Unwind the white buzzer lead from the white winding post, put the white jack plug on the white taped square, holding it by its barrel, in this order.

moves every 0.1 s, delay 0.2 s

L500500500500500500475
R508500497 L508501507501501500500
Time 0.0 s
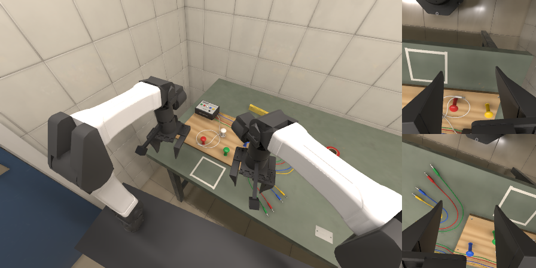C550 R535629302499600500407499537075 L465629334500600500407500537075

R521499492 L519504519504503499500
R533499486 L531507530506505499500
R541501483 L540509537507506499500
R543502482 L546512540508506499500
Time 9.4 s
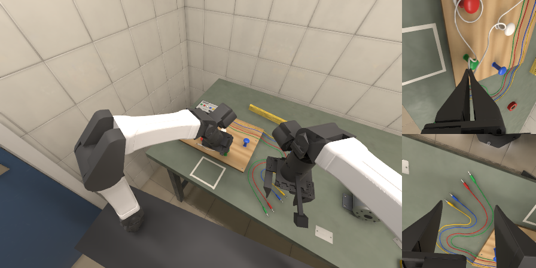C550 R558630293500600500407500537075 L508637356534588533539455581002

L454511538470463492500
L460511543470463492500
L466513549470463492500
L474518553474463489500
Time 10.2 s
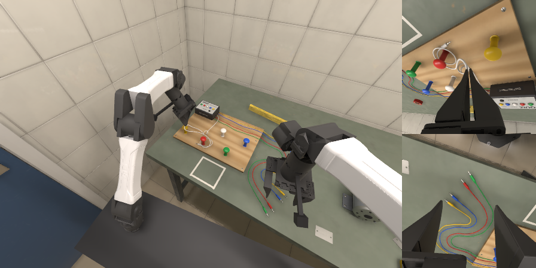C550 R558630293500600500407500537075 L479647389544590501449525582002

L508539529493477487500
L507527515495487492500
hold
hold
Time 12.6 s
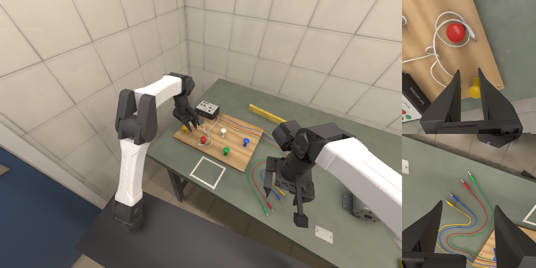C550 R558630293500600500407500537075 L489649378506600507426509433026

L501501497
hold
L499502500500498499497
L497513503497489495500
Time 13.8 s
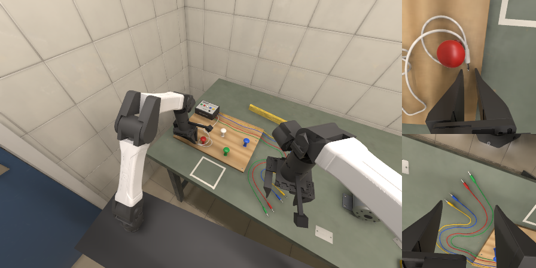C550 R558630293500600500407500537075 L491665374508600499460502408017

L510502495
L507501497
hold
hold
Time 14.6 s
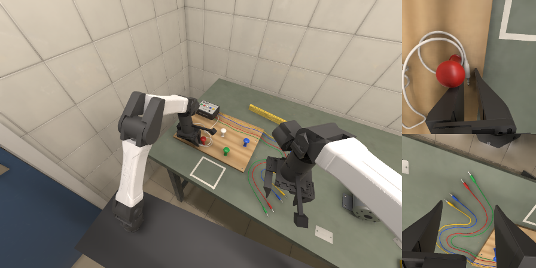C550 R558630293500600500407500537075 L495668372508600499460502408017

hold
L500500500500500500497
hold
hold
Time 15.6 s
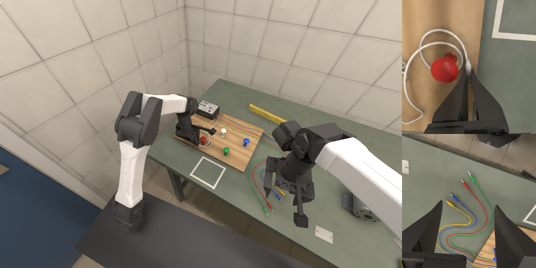C550 R558630293500600500407500537075 L493664369507600499460502408007

L517505447
L523512452
L526515458501501500500
L525516469501502500500
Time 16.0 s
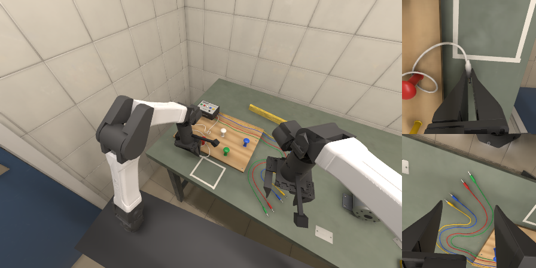C550 R558630293500600500407500537075 L496662350506600499460501408007

L520516479501503500500
L515514486500503500500
L511511488500503501500
L506506493
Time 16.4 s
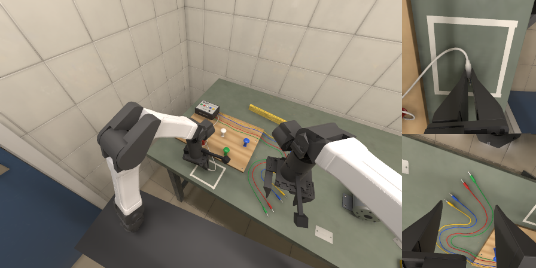C550 R558630293500600500407500537075 L505667338506600500459503409007

L502503497
hold
hold
L500501500500500500519
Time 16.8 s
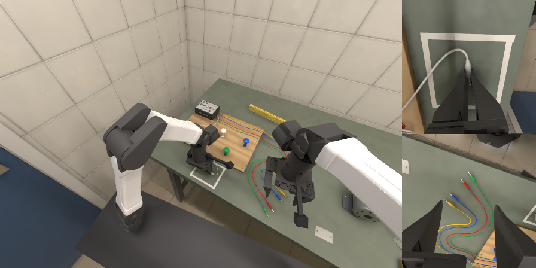C550 R558630293500600500407500537075 L508670335506600500456503410007

hold
hold
hold
L500498500
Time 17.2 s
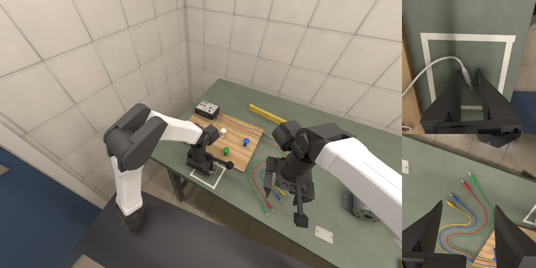C550 R558630293500600500407500537075 L508670335506600500456503410026

L500484501
L499467501
L493453500
L486447499
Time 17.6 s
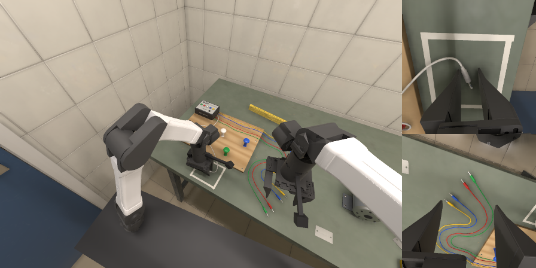C550 R558630293500600500407500537075 L508668335506600500456502410026

L481448499
L481456498
L487472498
L494487499
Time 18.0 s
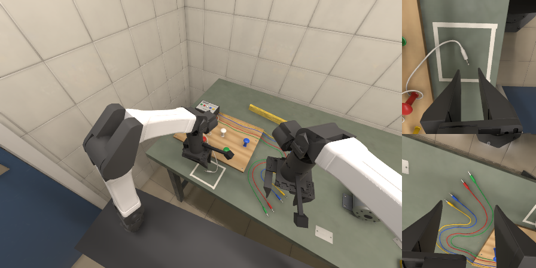C550 R558630293500600500407500537075 L504650335506600500456503410026

hold
hold
hold
hold
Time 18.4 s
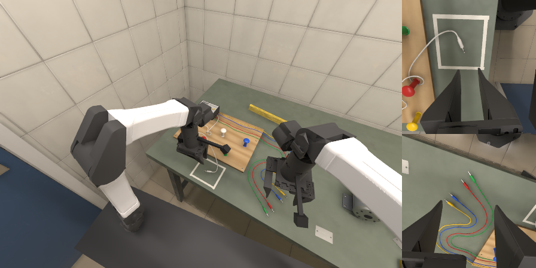C550 R558630293500600500407500537075 L501643335506600500456502410026

hold
hold
hold
hold
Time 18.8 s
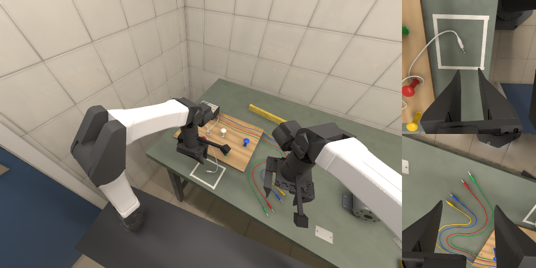C550 R558630293500600500407500537075 L501643335506600500456502410026

hold
hold
hold
hold
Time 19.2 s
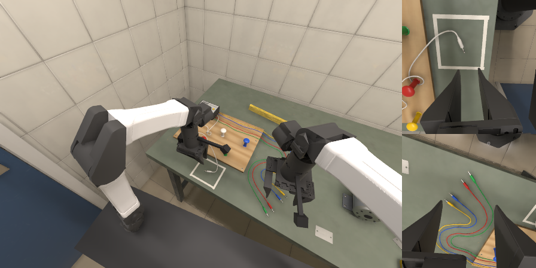C550 R558630293500600500407500537075 L501643335506600500456502410026

done
